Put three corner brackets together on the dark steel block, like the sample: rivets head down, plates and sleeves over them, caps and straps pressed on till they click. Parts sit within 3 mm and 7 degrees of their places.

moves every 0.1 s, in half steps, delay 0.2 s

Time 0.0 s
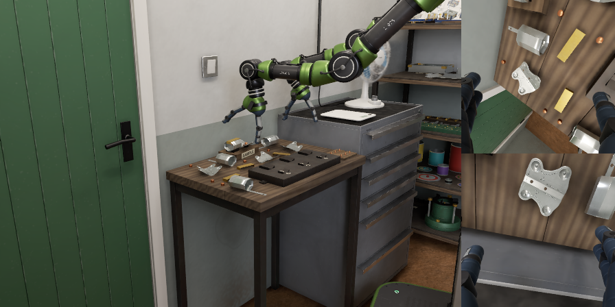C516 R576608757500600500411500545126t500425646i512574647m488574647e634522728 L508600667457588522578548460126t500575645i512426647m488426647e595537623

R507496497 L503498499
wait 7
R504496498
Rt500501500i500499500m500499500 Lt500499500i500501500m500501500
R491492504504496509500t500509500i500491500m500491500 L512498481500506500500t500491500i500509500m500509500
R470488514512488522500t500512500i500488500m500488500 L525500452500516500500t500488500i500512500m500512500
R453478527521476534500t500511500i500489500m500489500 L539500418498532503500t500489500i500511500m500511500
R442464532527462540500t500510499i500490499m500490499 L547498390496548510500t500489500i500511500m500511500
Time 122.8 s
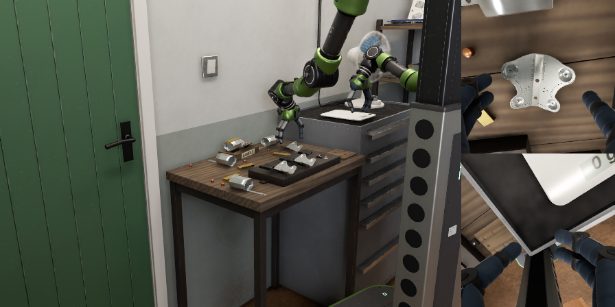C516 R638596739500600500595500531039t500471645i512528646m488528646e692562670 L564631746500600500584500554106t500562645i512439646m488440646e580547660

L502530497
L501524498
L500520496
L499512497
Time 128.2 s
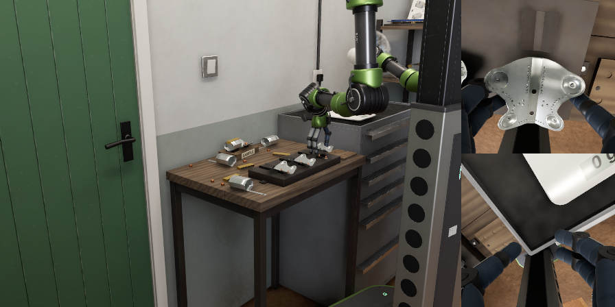C516 R638596739500600500595500531039t500471645i512528646m488528646e692562670 L588626690500600500568500573073t500546645i512454646m488458646e605561596

hold
hold
L501506498
L501514498
L501518498
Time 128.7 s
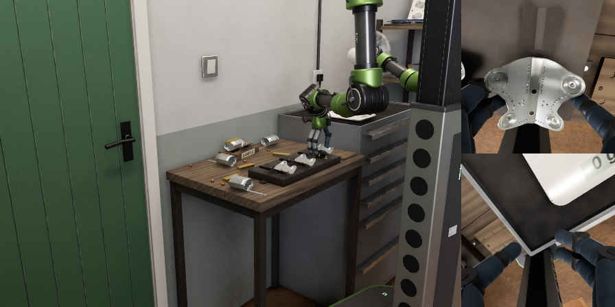C516 R638596739500600500595500531039t500471645i512528646m488528646e692562670 L588627689500600500568500573073t500546645i512454646m488458646e605561596

L501518498
L501514498
L501510498
L501506498
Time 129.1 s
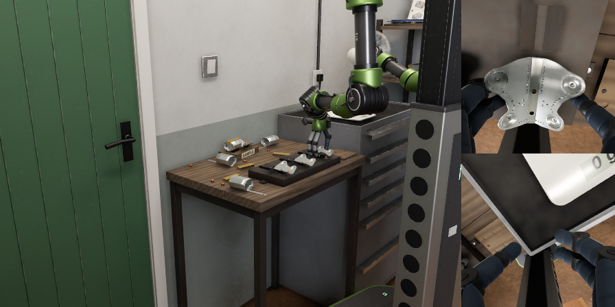C516 R638596739500600500595500531039t500471645i512528646m488528646e692562670 L588630690500600500568500573073t500546645i512454646m488458646e605561596

hold
hold
hold
Lt500496500i500504501m500501500
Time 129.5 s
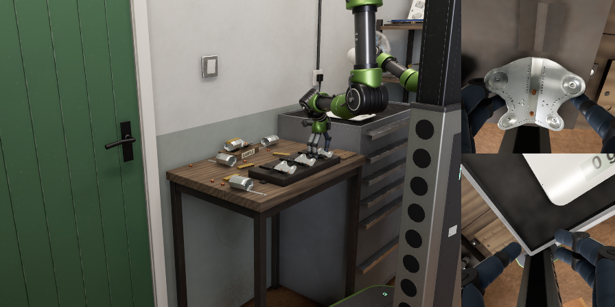C516 R638596739500600500595500531039t500471645i512528646m488528646e692562670 L588631690500600500568500573073t500546645i512454646m488458646e604561596

Lt500499500i500501500
Lt500501500i500499500m500499500
Lt500502500i500498500m500498500
Lt500503500i500497500m500496500
Lt500504500i500496500m500495500
Lt500512500i500489500m500487500
Lt500513500i500488500m500485500
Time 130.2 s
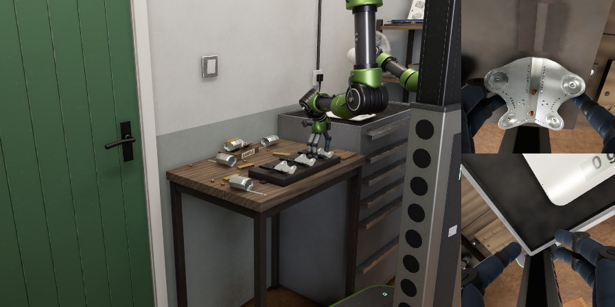C516 R638596739500600500595500531039t500471645i512528646m488528646e692562670 L588631690500600500568500573079t500549645i512451646m488455646e604561596

Lt500510500
Lt500504500i500496500
hold
hold
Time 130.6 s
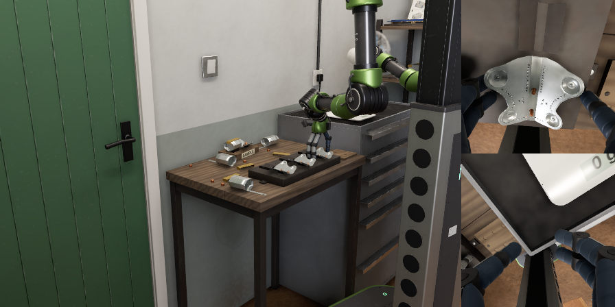C516 R638596739500600500595500531039t500471645i512528646m488528646e692562670 L588631690500600500568500573104t500562645i512440646m488441646e604561596

hold
L499496494
L495494492
L495486492
L498478496
L501470498
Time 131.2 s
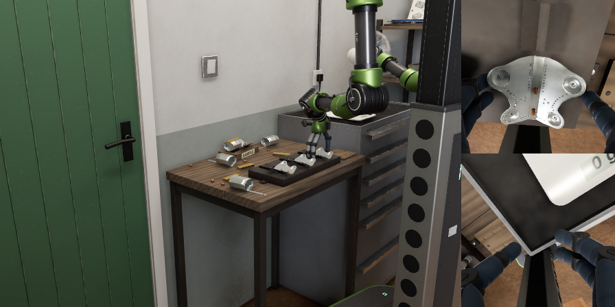C516 R638596739500600500595500531039t500471645i512528646m488528646e692562670 L587630689500600500568500573105t500562645i512439646m488440646e605561596

L501464498
L501464498
L501468498
L501478498
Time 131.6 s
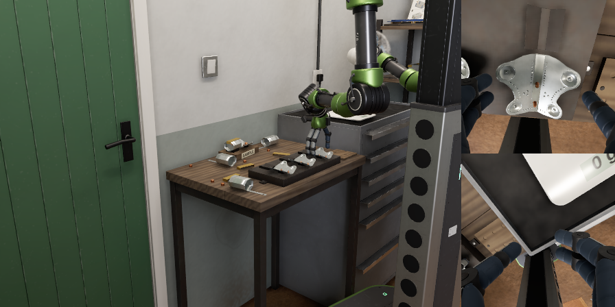C516 R638596739500600500595500531039t500471645i512528646m488528646e692562670 L587625689500600500568499573105t500562645i512439646m488440646e605560595

hold
hold
hold
hold
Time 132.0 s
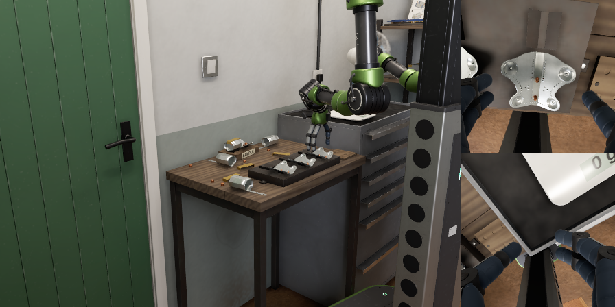C516 R638596739500600500595500531039t500471645i512528646m488528646e692562670 L587622689500600500568500573105t500562645i512439646m488440646e605560595

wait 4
L472492506t500491500i500510500m500509500
L440486513t500488500i500513500m500513500
L406484519500506500500t500488500i500513500m500513500
L387488519500516500500t500488500i500511500m500512500
L395492517499536502500t500496500i500504500m500503500
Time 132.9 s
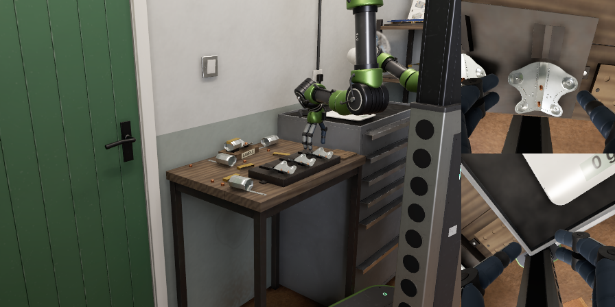C516 R638596739500600500595500531039t500471645i512528646m488528646e692562670 L579621691500600500569499573084t500552645i512450646m488450646e605561600

L413496512501556503500t500497500i500503500m500503500
L426498517505570508500t500498500i500502500m500502500
L429500527511576512500t500495500i500504500m500505500
L423502541516574519500t500498500i500502500m500501500
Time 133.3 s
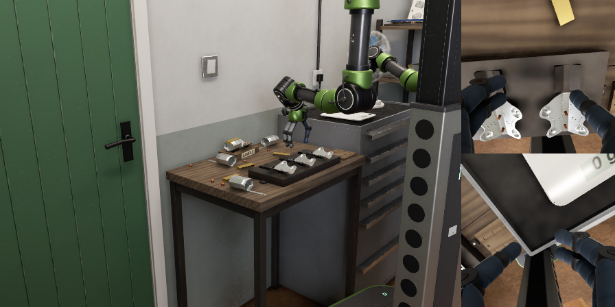C516 R638596739500600500595500531039t500471645i512528646m488528646e692562670 L562620694499600501586500551073t500546645i512455646m488456646e598562614

L419504551519570526500t500495500i500504500m500504500
L418504553520570532500t500501500i500500501m500500501
L422506546517570534500t500501500
L430504537511572535500i500499500m500499500
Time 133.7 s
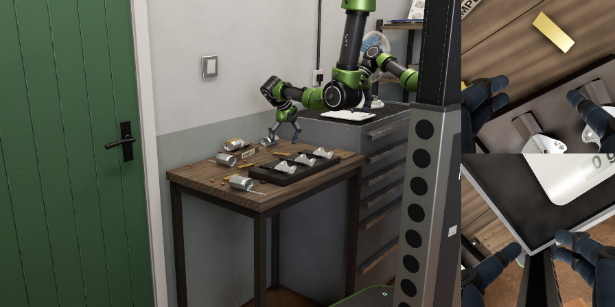C516 R638596739500600500595500531039t500471645i512528646m488528646e692562670 L548621702489598514599510510066t500542645i512459646m488459646e590561624

L438504528505572534500
L446504518500572531500
L450504512497574528500
L454504507492574528500
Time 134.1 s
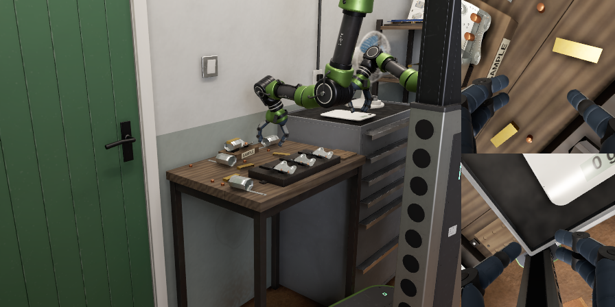C516 R638596739500600500595500531039t500471645i512528646m488528646e692562670 L536622708478594526591529470069t500544645i512458646m488458647e585560630

L456500503489574526500
L458500503485574524500
L460498501484574523500
L460498501482574522500
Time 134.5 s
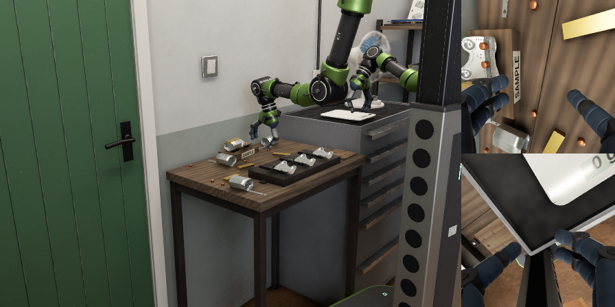C516 R638596739500600500595500531039t500471645i512528646m488528646e692562670 L528622709477592531563538433069t500544645i512458646m488458647e582558635

L459496498480574518500
L462496493476574516500
L464494490474574512500
L468494483471574508500
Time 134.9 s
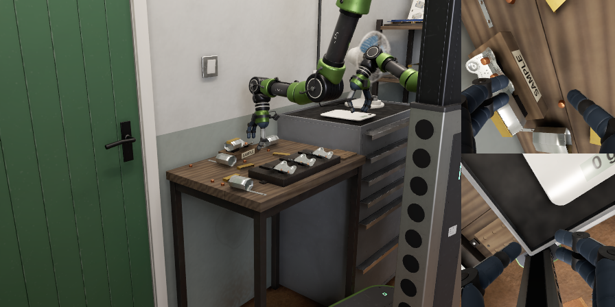C516 R638596739500600500595500531039t500471645i512528646m488528646e692562670 L521622709480593530523534409069t500544645i512458646m488458647e579556639

L470492477467572503500
L472492466463570498500
L474490458462570493500
L473490453464570490500
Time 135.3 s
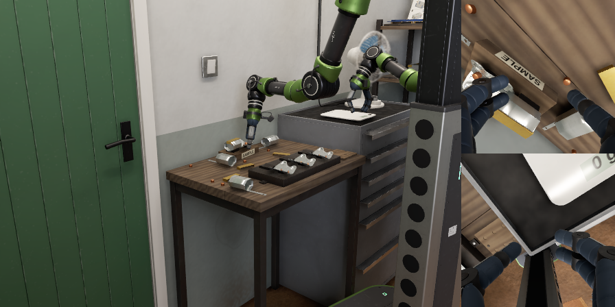C516 R638596739500600500595500531039t500471645i512528646m488528646e692562670 L515621705489598519481517403069t500544645i512458646m488458647e576554642

L467490451468568487500
L439494458477560491500
L411496466487548494500
L396502471494530499500
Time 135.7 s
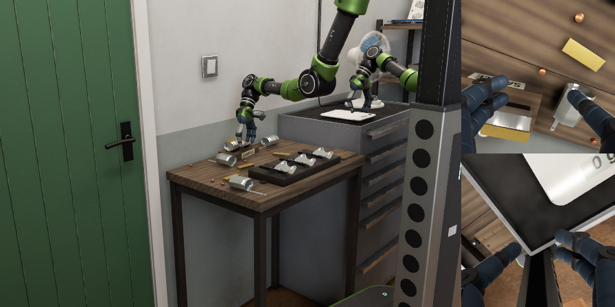C516 R638596739500600500595500531039t500471645i512528646m488528646e692562670 L509620697499600502445502417069t500544645i512458646m488458647e573553644

L399508473
L427522481
L459532486
L484528492
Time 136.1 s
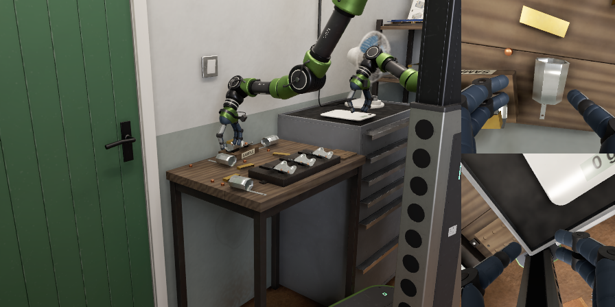C516 R638596739500600500595500531039t500471645i512528646m488528646e692562670 L492622693501600499434500425069t500544645i512458646m488458647e564549647

hold
hold
hold
hold
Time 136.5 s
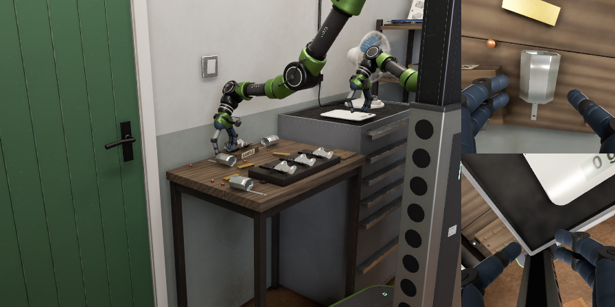C516 R638596739500600500595500531039t500471645i512528646m488528646e692562670 L490625692501600500434500425069t500544645i512458646m488458647e562547648

L500510500
L502522501502502501500
L502532501
L503534499
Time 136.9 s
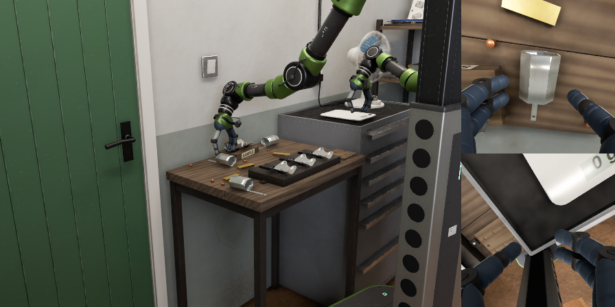C516 R638596739500600500595500531039t500471645i512528646m488528646e692562670 L490627692500600500434500425069t500544645i512458646m488458647e561547648

L503530499
L501524498
L501518498
L501512498
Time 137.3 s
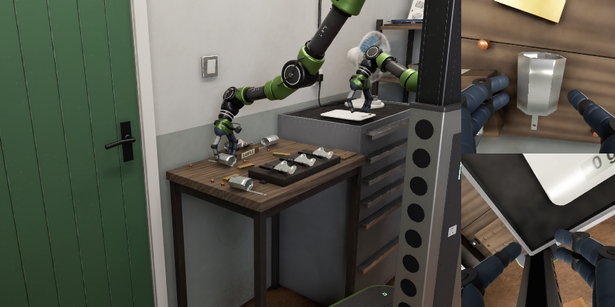C516 R638596739500600500595500531039t500471645i512528646m488528646e692562670 L490633692500600500434500425069t500544645i512458646m488458647e560546649

L503506499
L503502499
hold
hold
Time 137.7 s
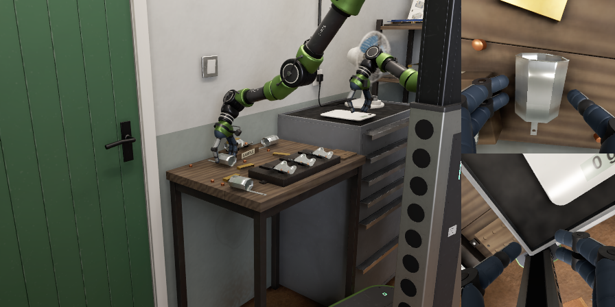C516 R638596739500600500595500531039t500471645i512528646m488528646e692562670 L490635692500600500434500425069t500544645i512458646m488458647e559545650

Lt500496500i500504500m500504500
Lt500495500i500505500m500505500
Lt500495500i500505500m500505500
Lt500495500i500505500m500505500
Lt500495500i500505500m500505500
Lt500495500i500505500m500505500
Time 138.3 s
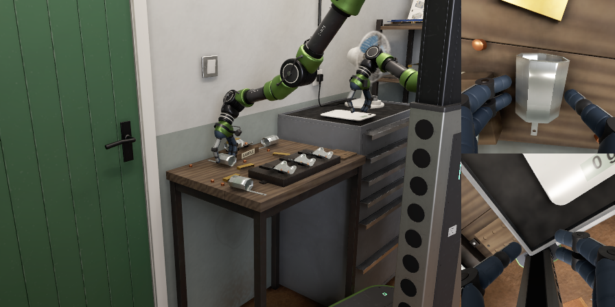C516 R638596739500600500595500531039t500471645i512528646m488528646e692562670 L490635692500600500434500425060t500539645i512462646m488462647e559545650

Lt500495500i500505500m500505500
Lt500495500i500505500m500505500
Lt500499500i500501500m500501500
Lt500495499i500503499m500503499
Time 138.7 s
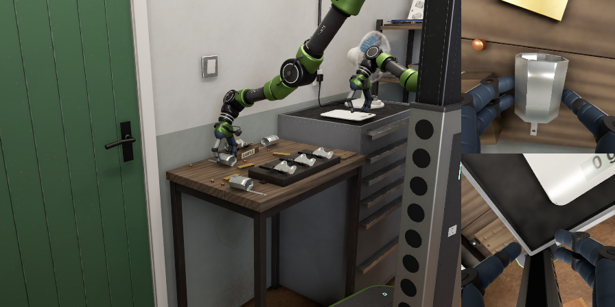C516 R638596739500600500595500531039t500471645i512528646m488528646e692562670 L490635692500600500434500425050t500535646i512467647m488467647e559545650

L501498498t500491498i500506499m500506499
Lt500489498i500507499m500508499
Lt500490498i500507499
Lt500490498i500509499m500509499
hold
Lm500509498
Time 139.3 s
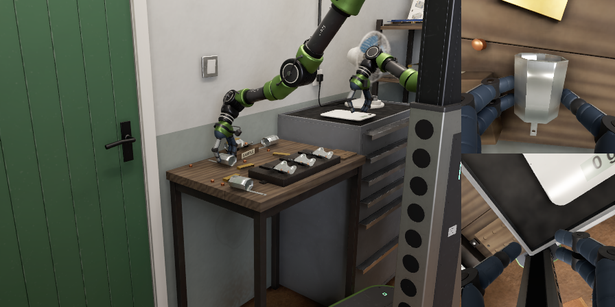C516 R638596739500600500595500531039t500471645i512528646m488528646e692562670 L490635692500600500434500425048t500533645i512467647m488468647e559545650

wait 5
L504496498
hold
hold
hold
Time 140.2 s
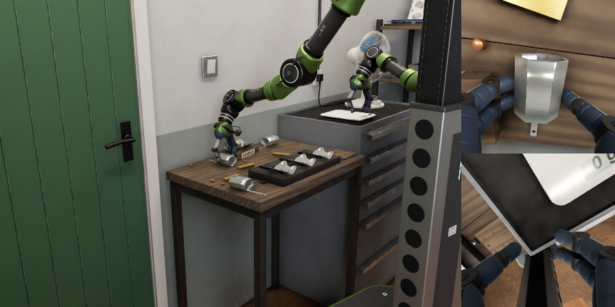C516 R638596739500600500595500531039t500471645i512528646m488528646e692562670 L490635692500600500434500425048t500533645i512468647m488468647e559545650

L501498498
hold
L501496498
L501494498
L503488499
L503482499
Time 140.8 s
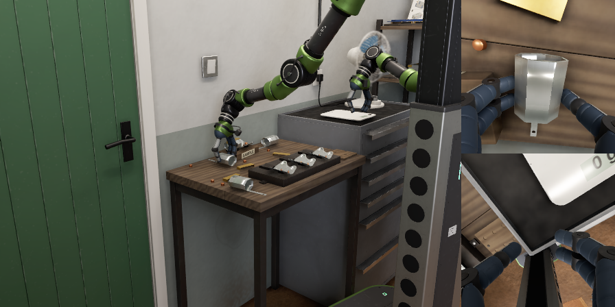C516 R638596739500600500595500531039t500471645i512528646m488528646e692562670 L490634692500600500434500425048t500533645i512468647m488468647e559545650

L505474496500494500500
L510464492500482500500
L516460486500466500500
L519458481502450501500
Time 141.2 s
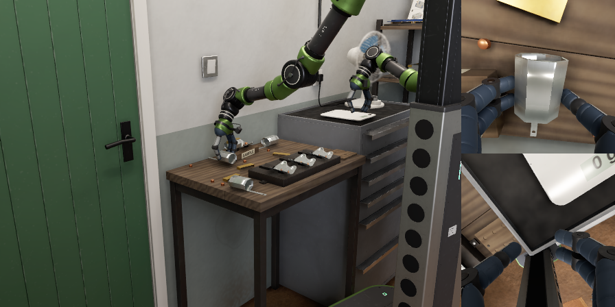C516 R638596739500600500595500531039t500471645i512528646m488528646e692562670 L490631692500600500436500423048t500533645i512468647m488468647e561546649

L519460481505438503500
L515462488512430507500
L507468500521428511500
L504474512528428515500
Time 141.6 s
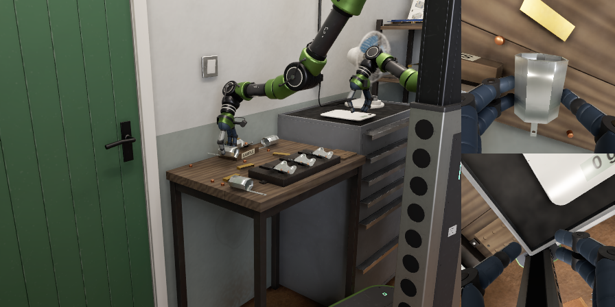C516 R638596739500600500595500531039t500471645i512528646m488528646e692562670 L493624689497600503465502406048t500533645i512468647m488468647e562548646

L506482518534428517500
L512486519535428515500
L518490516534428509500
L524492515533426504500
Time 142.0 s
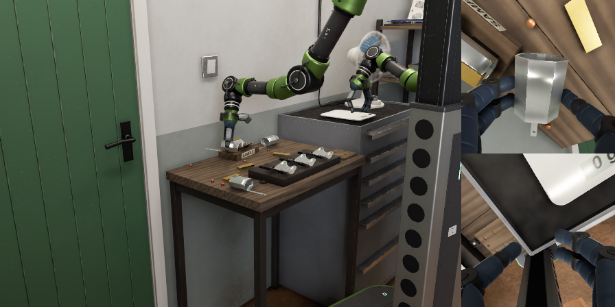C516 R638596739500600500595500531039t500471645i512528646m488528646e692562670 L493621692483597518507519402048t500533645i512468647m488468647e565551642

L529494511532424498500
L532494508530424493500
L535496505526424488500
L537494504524424484500
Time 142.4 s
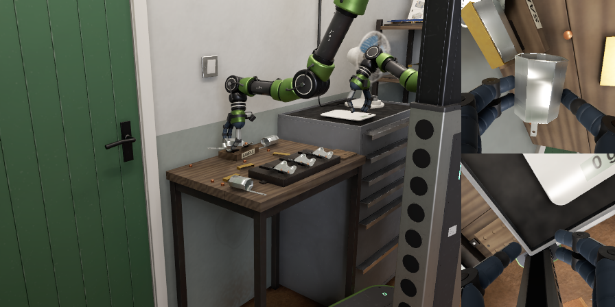C516 R638596739500600500595500531039t500471645i512528646m488528646e692562670 L498620695472593526547536420048t500533645i512468647m488468647e570554638

L540494504522424483500
L542492505522422480500
L543492503519422477500
L545492504517424476500
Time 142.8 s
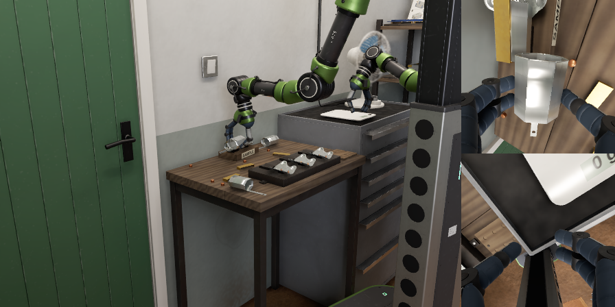C516 R638596739500600500595500531039t500471645i512528646m488528646e692562670 L504619696469592525580539455048t500533645i512468647m488468647e573556634

L549492500514424473500
L553490498512424470500
L559490492508426468500
L568490486503426464500
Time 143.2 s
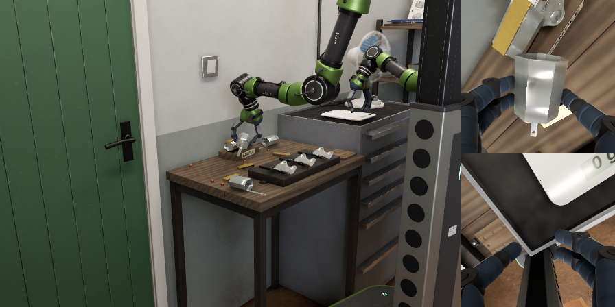C516 R638596739500600500595500531039t500471645i512528646m488528646e692562670 L512618697473594520596527500048t500533645i512468647m488468647e577558630

L580492477497428463500
L591492471490428463500
L601494471486430466500
L609496480486428470500
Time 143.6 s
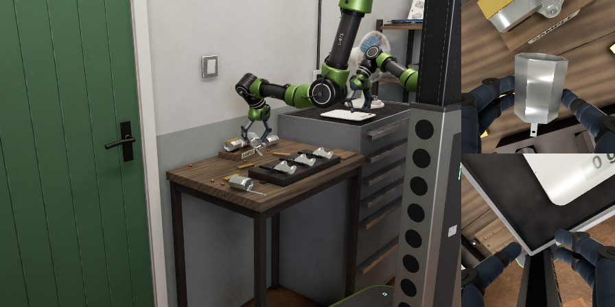C516 R638596739500600500595500531039t500471645i512528646m488528646e692562670 L525616693487599511591508541048t500533645i512468647m488468647e583560625

L621498495488440478500
L637498514493462489500
L648500523
L651502525
